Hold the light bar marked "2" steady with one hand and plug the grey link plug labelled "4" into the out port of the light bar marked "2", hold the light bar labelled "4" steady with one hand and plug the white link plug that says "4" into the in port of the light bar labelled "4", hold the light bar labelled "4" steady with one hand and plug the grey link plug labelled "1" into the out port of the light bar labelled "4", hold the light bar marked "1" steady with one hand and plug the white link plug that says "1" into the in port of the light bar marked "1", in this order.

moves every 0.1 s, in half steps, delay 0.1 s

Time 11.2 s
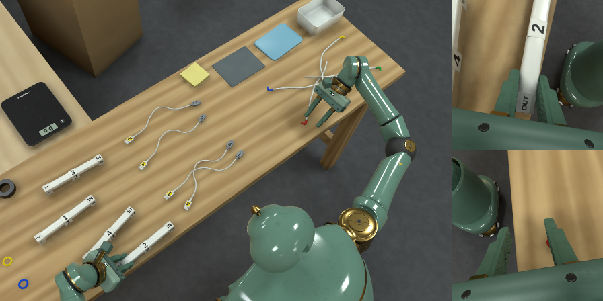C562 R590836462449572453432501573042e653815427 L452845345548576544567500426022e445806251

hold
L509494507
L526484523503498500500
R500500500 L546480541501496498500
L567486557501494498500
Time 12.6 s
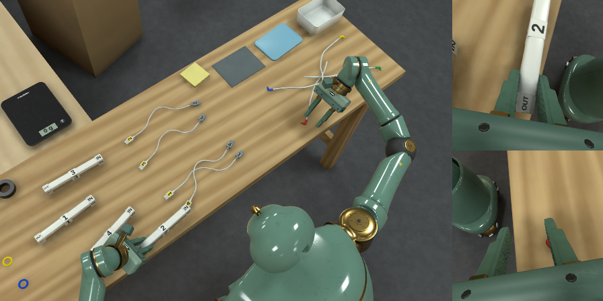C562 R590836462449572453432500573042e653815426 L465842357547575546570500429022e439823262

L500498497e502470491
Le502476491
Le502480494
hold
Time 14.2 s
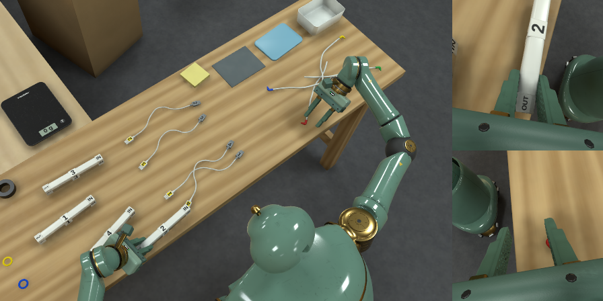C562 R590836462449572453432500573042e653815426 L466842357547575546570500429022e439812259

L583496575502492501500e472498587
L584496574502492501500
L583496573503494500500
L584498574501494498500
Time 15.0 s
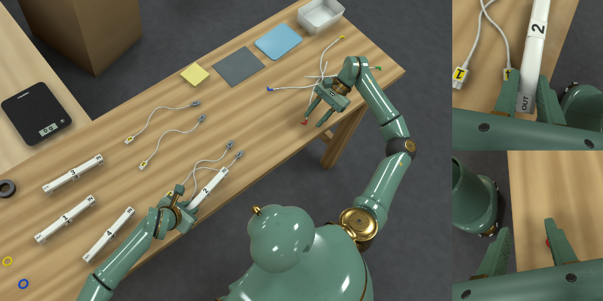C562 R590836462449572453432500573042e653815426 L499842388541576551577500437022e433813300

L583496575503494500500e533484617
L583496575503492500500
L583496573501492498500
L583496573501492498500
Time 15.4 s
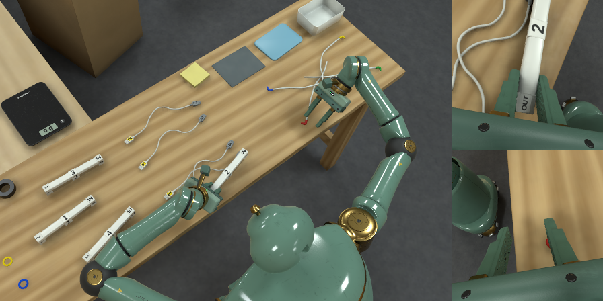C562 R590836462449572453432500573042e653815427 L516842403538576553581500441022e439810324

L583498573503492500500
L583498573503492500500
L583500573503494500500
L580504573503494500500
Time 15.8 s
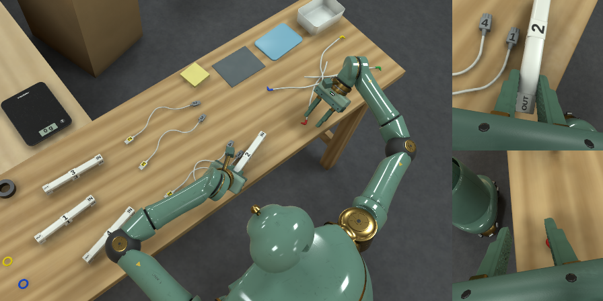C562 R590836462449572453432500573042e653815426 L533842419536576555584500445022e452808345

L573512565503492500500
L564520555
L546524541501496498500
L530520526
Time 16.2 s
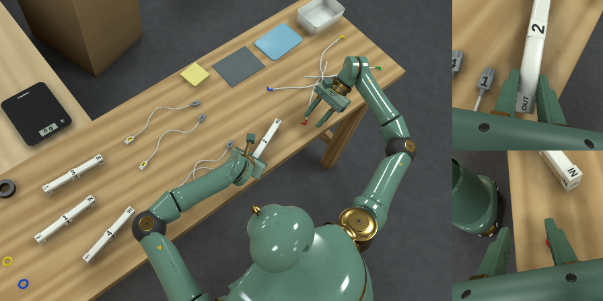C562 R590836462449572453432500573042e653815427 L547845432534576556586500448022e468809358

L516510512
hold
hold
hold
L500500500500498500520
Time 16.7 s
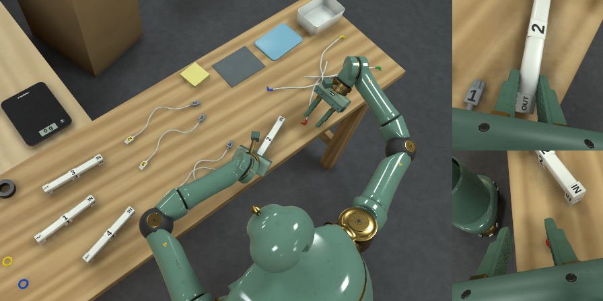C562 R590836462449572453432500573042e653815426 L550847434533575557586500449022e473811361

hold
L501498498
hold
R490498490501498498500 L500486497
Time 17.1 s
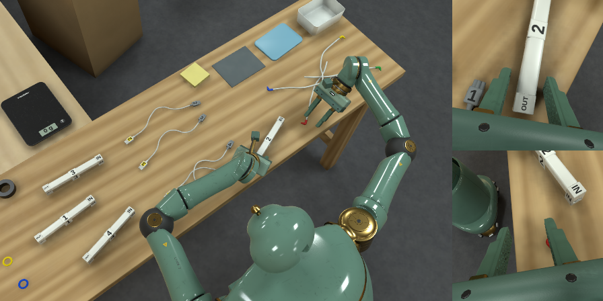C562 R590836462449572453432500573042e653815426 L550848434533575557586500450042e473811361

R473498479501494498500 L501466498
R452500465501490498500 L498442499
R431502451501486498500 L498422499
R419500444501484498500 L481424505503500500500
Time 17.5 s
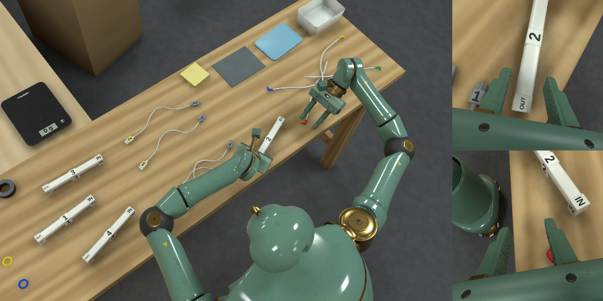C562 R585836458452573452429500571042e652816427 L550841434533575557586500450042e473807361

R416500442501482498500 L450446515504498498500
R416500442503482500500 L424478522505498497496
R416502442503484500500 L413500526505498497500
R424502445503486500500 L419518525505496497500
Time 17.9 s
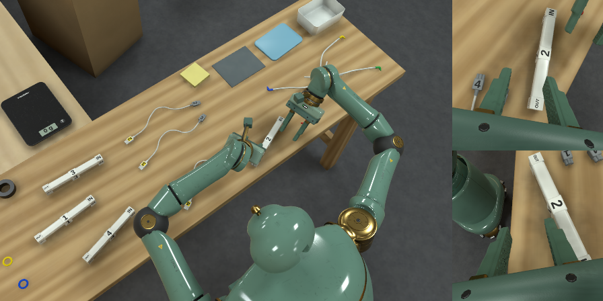C562 R568836446459575447421500561042e644819432 L541830437533574559587500450038e469803358

R430500450501486498500 L431532520504496498500
R441500459500488500500 L448536515504498498500
R456500468502490501500 L461528510
R476498481 L478516506
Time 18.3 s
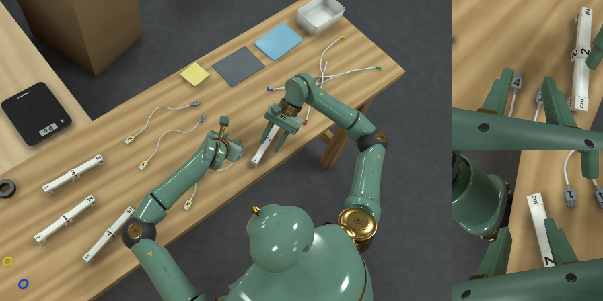C562 R553837435466576444415500553042e633821436 L526836442534571562588500452038e461809353

R492498491 L492506501502498501500
R500498497500500500500
hold
hold
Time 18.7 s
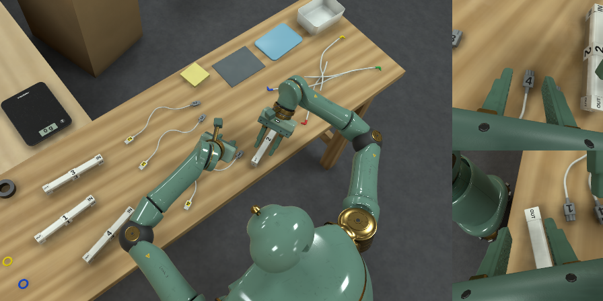C562 R550837433467576444414500551042e631821436 L523838443533570563588501453038e460811352

R491510493500498500500 L508510503500502500500
R483522486 L515524507
R481534485500498500500 L517538508
R486538486499498502500 L512540504
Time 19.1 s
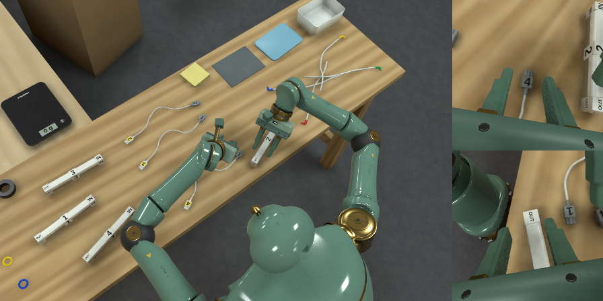C562 R548839432468576444413500550042e629823437 L525841444534571562588500452038e461813353

R492536491 L507536501
R495526496500498500500 L503526500
R498516499 L503516500
R500508497 L501508498
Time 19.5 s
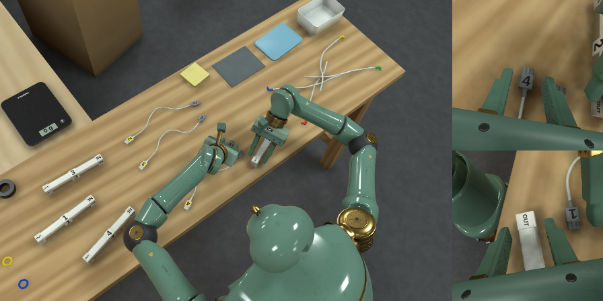C562 R546846430468575443413500549042e629826436 L526848444534571562588500452038e462817354

R501504498 L500502500
hold
hold
R500498500500500500460 L500500500500500500462
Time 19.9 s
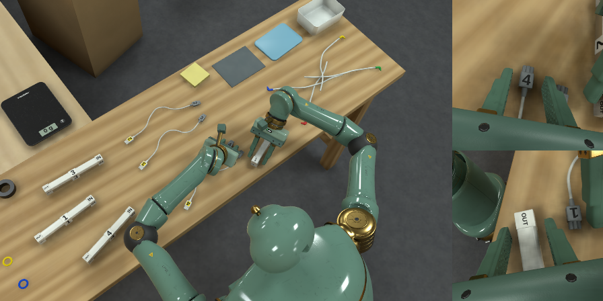C562 R546848430468576443412500548042e629827436 L527850445534570562588500452038e462818354

R501498498500500500460
R500498497500500500469
hold
hold
L500496500
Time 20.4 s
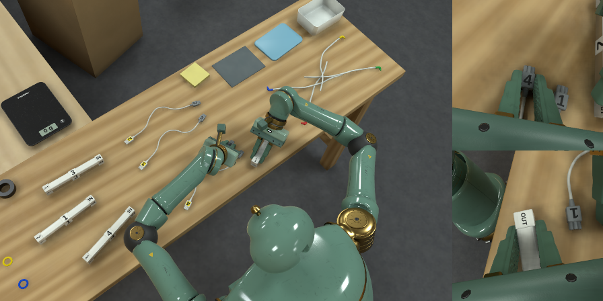C562 R546848430468576443412500548022e629827436 L526850445534570562588500452016e462818354

L500490500
L501484498
L501482498
L501488498
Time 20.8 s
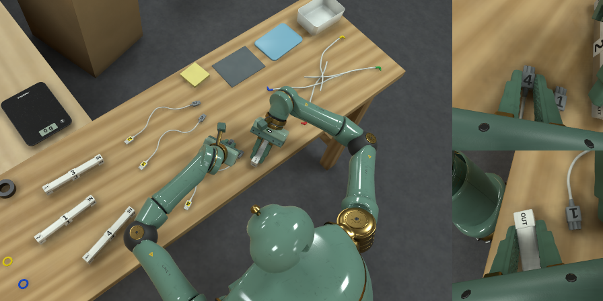C562 R546848430468575443412500548022e629827436 L526848445534570562588500452016e462817354

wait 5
R501498498
hold
hold
L503480490
L510462477
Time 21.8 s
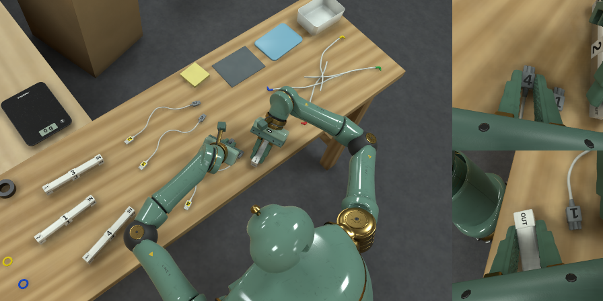C562 R546848430468575443412500548022e629827436 L526847445534571562588500452016e462816354

L523458454
L533468435
L539482421
L542494414498502499500
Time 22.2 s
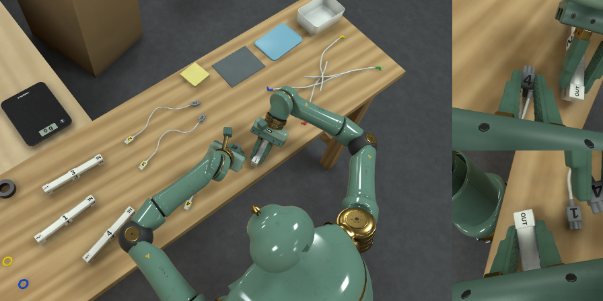C562 R546848430468575443412500548022e629827436 L531839434534570563588501452016e460811352

R501498498 L544500412
L540504417
L528524445e497500495
L511542476
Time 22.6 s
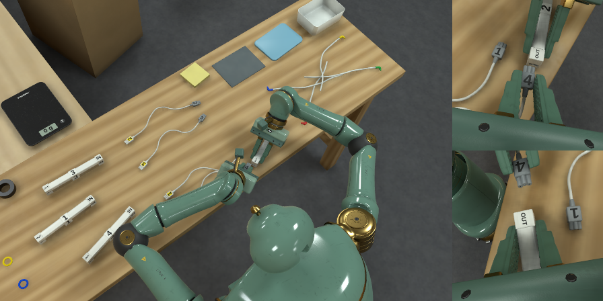C562 R546848430468575442412500548022e629827436 L539840417534570562588500452016e457810349

L502546497
L498536506
L500518510
L504504508
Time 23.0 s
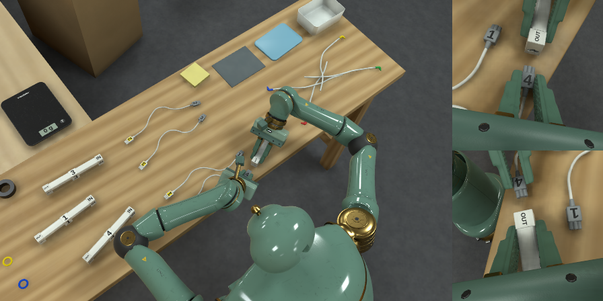C562 R546848430468576443412500548022e629826436 L540848417535571562587500451016e457814349

hold
hold
hold
hold
L508498509500502500500
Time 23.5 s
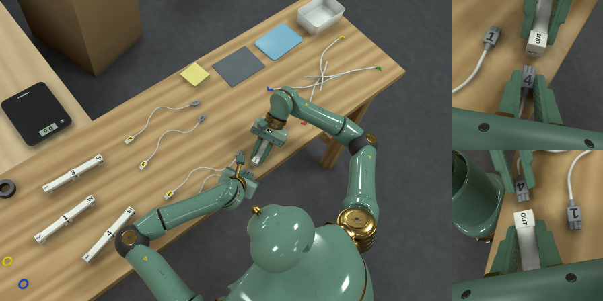C562 R546848430468575443412500548022e629826436 L540848418535571562587500451016e457814350

L515496520500504500500
L515496520500504500500
L509498512
hold
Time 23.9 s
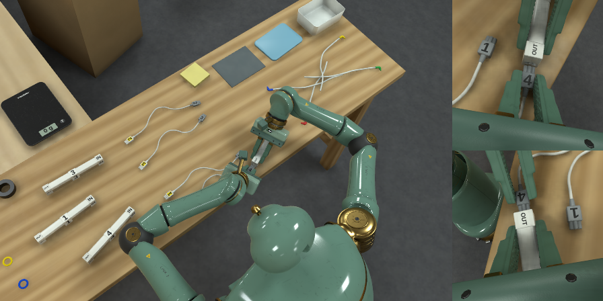C562 R546848430468575443412500548022e629826436 L543848421536571561586500450016e460814352

hold
L501498498
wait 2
L503498502
L505498507
L505498507
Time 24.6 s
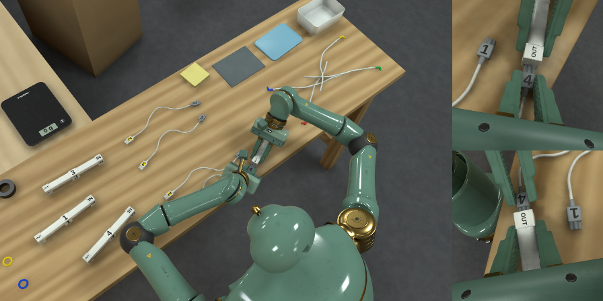C562 R546848430468575443412500548022e629826436 L543848422536571561586500450016e460814352

R498498496 L505498507
R496498492 L505498509
R496498489 L509498512
R494498488 L510498513
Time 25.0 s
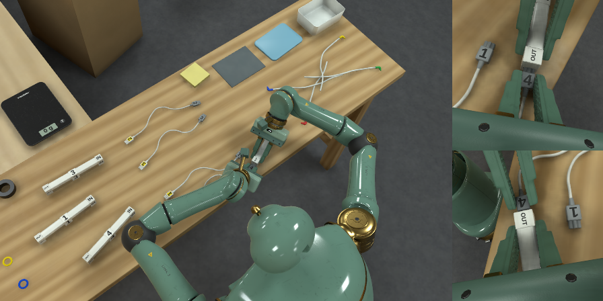C562 R546848430468576443413500549022e629826436 L544848423536571560586500450016e461814353

R493498487 L510498513
L509498512
L507498508
R497498490 L505498504
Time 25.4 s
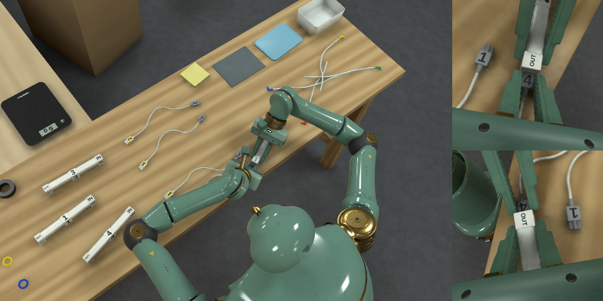C562 R546848430469576444413500549022e629826436 L544848424535572560587500450016e462814354

R499500494 L501498498
R501500498 L500498497
R502500501 L498498496
hold
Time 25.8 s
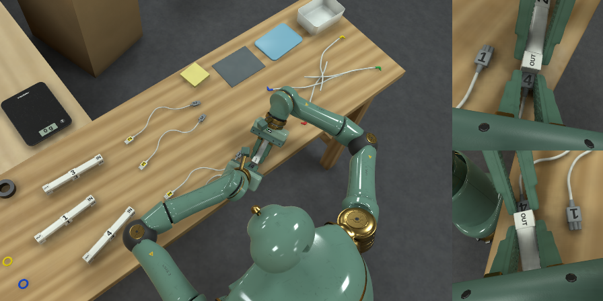C562 R546848430468575442412500548022e629826436 L544848424536571561586500449016e462814354

hold
L500498497
R503500500501500498520 L501498498500500500522
hold
R501498498
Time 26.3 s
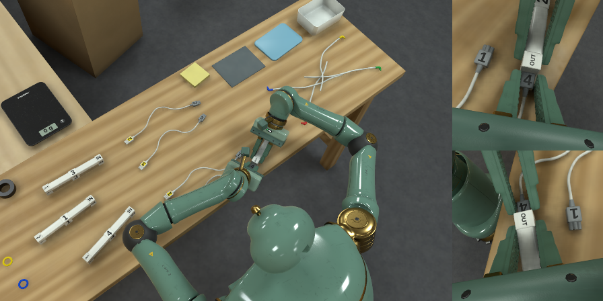C562 R546848430468575442412500548033e629826436 L544848424536570561586500449033e462815354

hold
R498496499 L500494500
R498480499 L498474499
R501460498 L492454494
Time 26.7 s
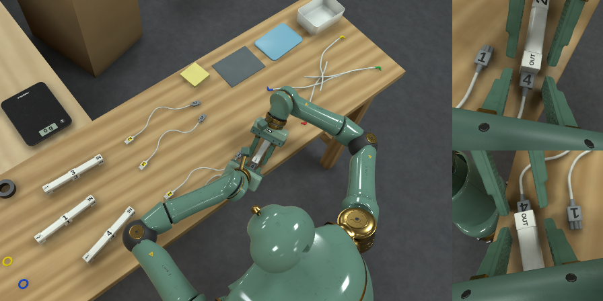C562 R546848430469575442412500548042e629826436 L544848424536570561586500449038e462814354

R501438498 L460456479
R497426495 L426470462499502502500
R478434483500504500500 L403486452
R461452469499506502496 L399494451497504500504
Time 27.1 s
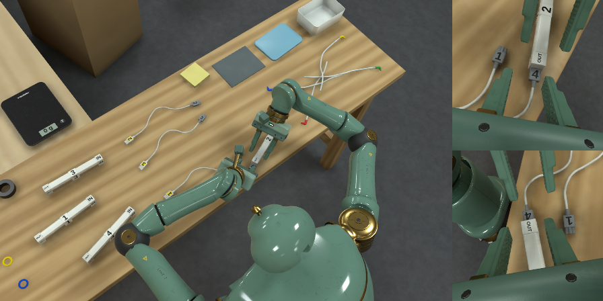C562 R546836430469576443412500548042e627821437 L536840420536571561586500449038e455810348

R445474460499508502500 L397500450
R435490454499510502500 L397500450497504500500
R431498451499512502500 L397500450
R433500450499512502500 L397500450499504502500
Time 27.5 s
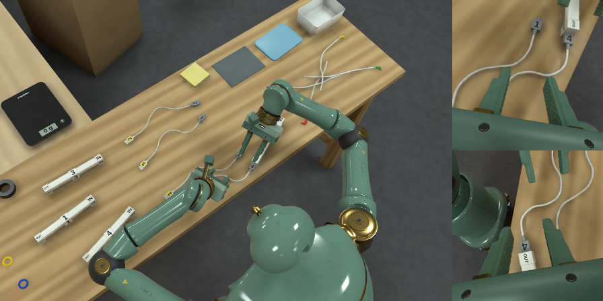C562 R535830422465575444415500553038e618821439 L515839410537571559585500447042e441812329

R433500450499510502500 L397500450498504503500
R433498450499510502500 L397500450e473496402
R434498451499512502500 L397500450497502500500
R434498451499512502500 L397500450497504500500
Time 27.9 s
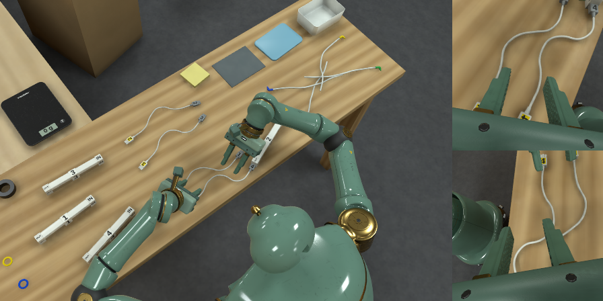C562 R521830412461575446420500560038e606824439 L494839400538572558584500445042e434813308

R433498450499510502500 L398500448
R433500450499510502500e436514485 L398498448499504502500
R435510454499510502500 L400500449
R439522457500510503500 L400500452496502502500
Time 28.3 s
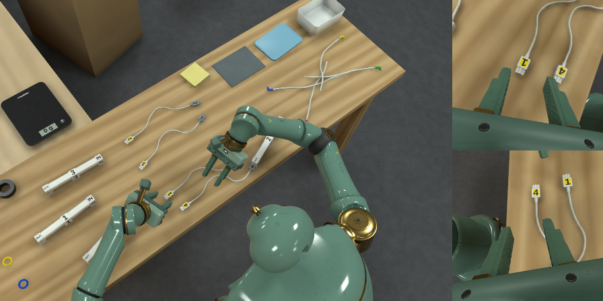C562 R507830401456574449425501566038e593826437 L472839390539573556582500443042e432814290

R447532461500510503500 L406500454496502502500
R455534467499508502500 L418498459
R467528474499506502500 L438498469499502502500
R478518483 L458500479499502502500
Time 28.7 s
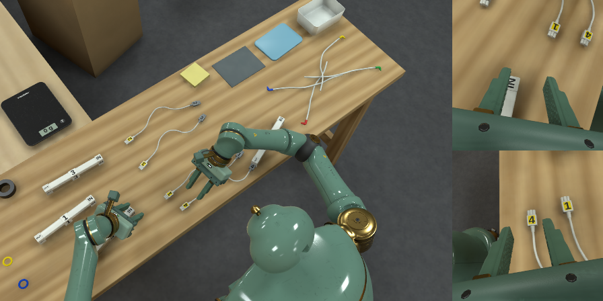C562 R495836393452573452429500570038e584830433 L453839380539574555581500442042e433813279

R489508491 L480500490
hold
R501500498
R503500500
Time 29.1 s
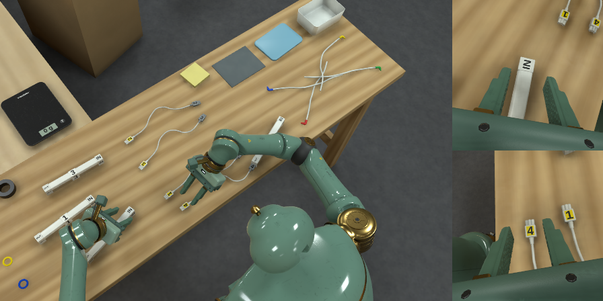C562 R492839390451573452430500571038e582832432 L447839377540574554581500441042e434813277

hold
hold
R497522495500508500500 L507514511500502500500
R491544488501514498500 L513532523
R493550489 L511538521500502500500
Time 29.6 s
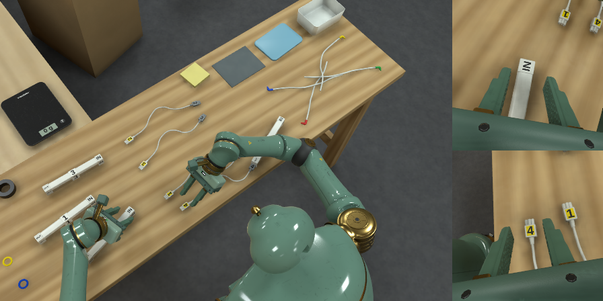C562 R491842390450573454433500574038e582833432 L448841379540574554580500440042e434814278

R497538495500504500500 L505532509
R501524498 L502522501
R501514498 L501512498
R501506498
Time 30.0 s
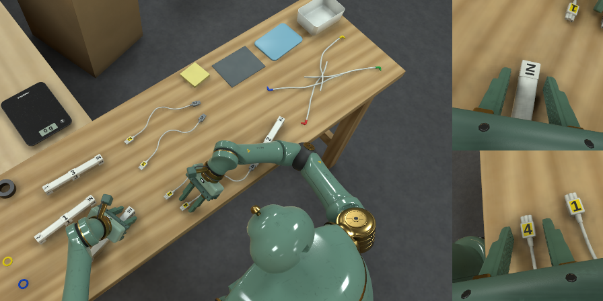C562 R490849389448573456435500576038e583838430 L449847381540574554580500440042e433816280

hold
L500500500
R501502498500500500463 L500500500500500500460
L500498500500500500460
L501498498500500500463
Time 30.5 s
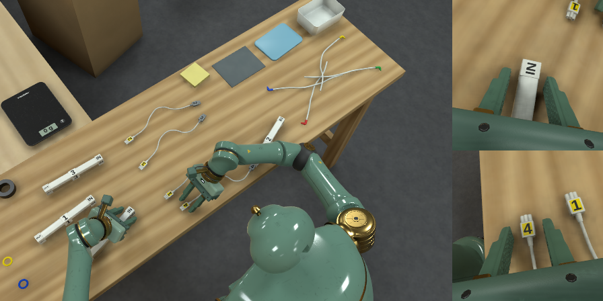C562 R491849389448573456435500576038e583839430 L449848381540574554580500440042e433816280

hold
R500500500 L500496500
R500496500 L500490500
R498490499 L502486501
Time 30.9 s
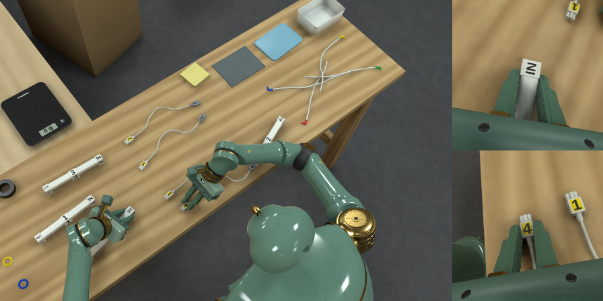C562 R491849389448573456435500576016e584839430 L449848381540574554580500440022e433816280

R500482497 L503484500
R501484498 L501486498
hold
L501496498
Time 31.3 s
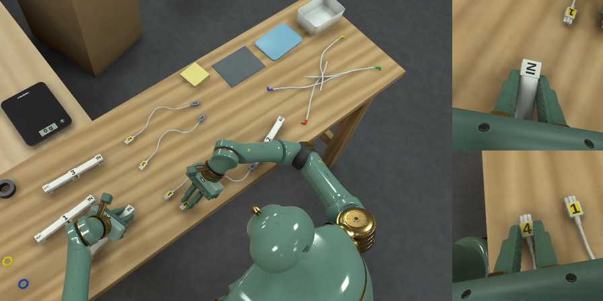C562 R490847389448573456435500576016e583837431 L449845381540574554580500440022e433816280

R501498498
hold
R505502504 L510498500500502500500
R507508513500498500500 L530498501500506500500
R507508513500496500500 L555498505499510502500
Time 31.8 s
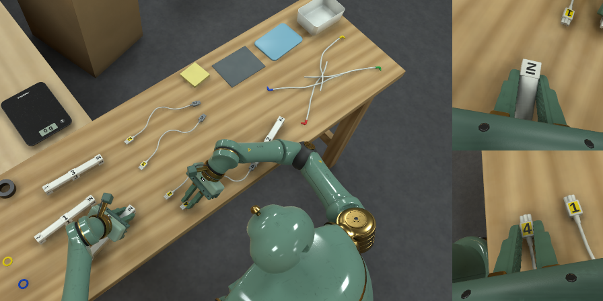C562 R491847389448573456435500576016e583837431 L450845381541574553579500439022e433815280

R500504503 L575498505499512502500e498494516
R495500496 L586500507500514500500e497494520
L590500505501516498500
L586502507500516500500
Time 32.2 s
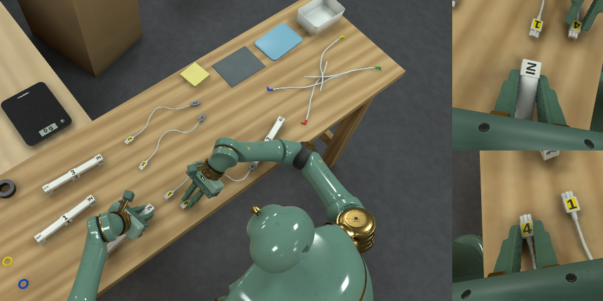C562 R491848390449573455434500575016e584838431 L463845382544575550575500433022e433815283

L578504505500514500500
L563510504500510500500
L544514502500506500500
L526510500500504500500
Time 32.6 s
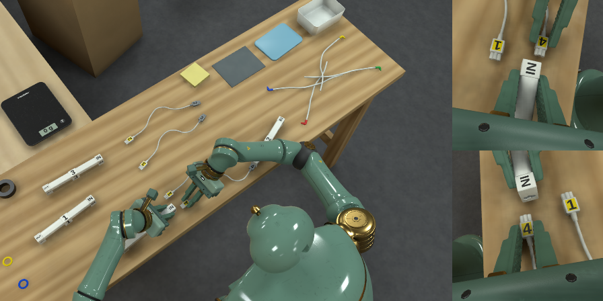C562 R491848390449573455434500575016e583838431 L481847384549575545567500426022e432816290

L511504499
hold
hold
R497498498499498502500
R492496497499496502500
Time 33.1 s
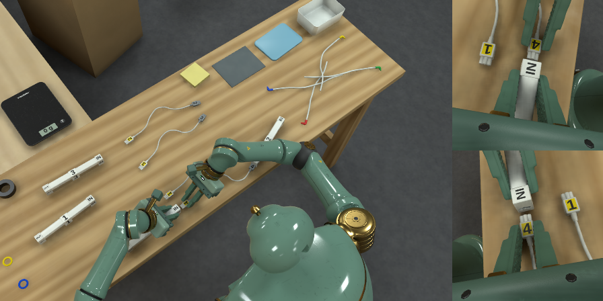C562 R491848390449573455434500575016e583838431 L483848384550574545566500425022e432817291

R491496495
R494498495
hold
hold
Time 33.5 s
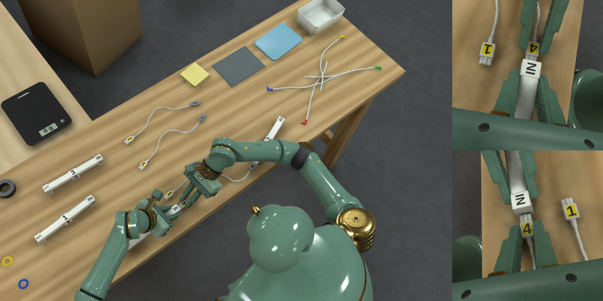C562 R489848390450573453432500574016e582837430 L483848384550574545566500425022e432817291

hold
R498500496
R493500492500500503500
R492500491
R492500491 L503500502
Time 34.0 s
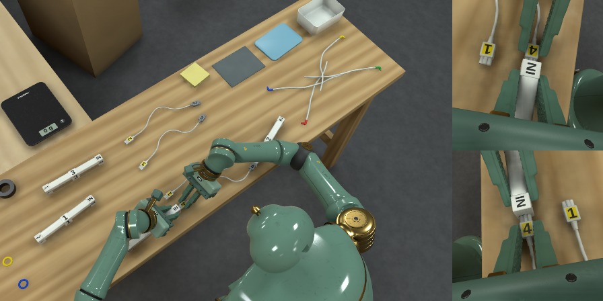C562 R488848389449572454432500574016e581838430 L483848384550574545567500425022e432817291

R492500491 L505500504
R490500487 L508500506
R488500486 L509500507
R487500485 L511500509
